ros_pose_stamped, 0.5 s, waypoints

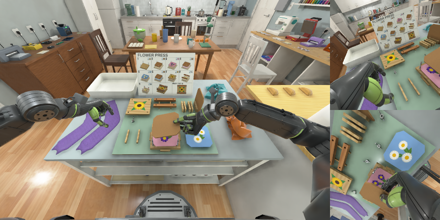R 412 -54 934, 14 94 -31, 1 -31 -95, 0, tips 15 38 124, 24 53 126, 5 53 125, -10 42 56, -22 42 51. L 417 251 962, 0 -34 -94, -100 -1 0, 36, tips 15 -12 124, 16 -82 125, 6 -43 74, -10 -40 66, -21 -39 60. Base. Head 0 46. Camera 102 1 1342, 70 0 -72, 0 -100 0
right_pose: {position: {x: 0.4124, y: -0.0538, z: 0.9345}, orientation: {x: -0.807, y: 0.039, z: -0.059, w: 0.586}}
right_gripper: {position: 0.0001}
right_thumb: {thumb_x: 0.0150, thumb_y: 0.0377, thumb_z: 0.1242}
right_index: {index_x: 0.0237, index_y: 0.0529, index_z: 0.1256}
right_middle: {middle_x: 0.0054, middle_y: 0.0526, middle_z: 0.1252}
right_ring: {ring_x: -0.0101, ring_y: 0.0423, ring_z: 0.0561}
right_little: {little_x: -0.0218, little_y: 0.0416, little_z: 0.0515}
left_pose: {position: {x: 0.4165, y: 0.2515, z: 0.9622}, orientation: {x: 0.698, y: -0.694, z: 0.124, w: 0.122}}
left_gripper: {position: 0.0358}
left_thumb: {thumb_x: 0.0152, thumb_y: -0.0118, thumb_z: 0.1240}
left_index: {index_x: 0.0155, index_y: -0.0817, index_z: 0.1253}
left_middle: {middle_x: 0.0062, middle_y: -0.0434, middle_z: 0.0743}
left_ring: {ring_x: -0.0101, ring_y: -0.0403, ring_z: 0.0660}
left_little: {little_x: -0.0214, little_y: -0.0387, little_z: 0.0596}
base: {forward: 0.0000, left: 0.0000, turn_left: 0.000}
head: {pan: -0.001, tilt: 0.801}

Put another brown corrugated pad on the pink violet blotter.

right_pose: {position: {x: 0.4132, y: -0.0539, z: 0.9110}, orientation: {x: -0.806, y: 0.035, z: -0.050, w: 0.589}}
right_gripper: {position: 0.0000}
right_thumb: {thumb_x: 0.0171, thumb_y: 0.0521, thumb_z: 0.1192}
right_index: {index_x: 0.0218, index_y: 0.0452, index_z: 0.1226}
right_middle: {middle_x: 0.0056, middle_y: 0.0460, middle_z: 0.1223}
right_ring: {ring_x: -0.0106, ring_y: 0.0418, ring_z: 0.0565}
right_little: {little_x: -0.0210, little_y: 0.0407, little_z: 0.0523}
left_pose: {position: {x: 0.4165, y: 0.2514, z: 0.9623}, orientation: {x: 0.698, y: -0.694, z: 0.124, w: 0.122}}
left_gripper: {position: 0.0361}
left_thumb: {thumb_x: 0.0153, thumb_y: -0.0116, thumb_z: 0.1240}
left_index: {index_x: 0.0155, index_y: -0.0818, index_z: 0.1253}
left_middle: {middle_x: 0.0062, middle_y: -0.0438, middle_z: 0.0740}
left_ring: {ring_x: -0.0101, ring_y: -0.0403, ring_z: 0.0662}
left_little: {little_x: -0.0211, little_y: -0.0387, little_z: 0.0596}
base: {forward: -0.0001, left: -0.0002, turn_left: 0.000}
head: {pan: 0.000, tilt: 0.801}
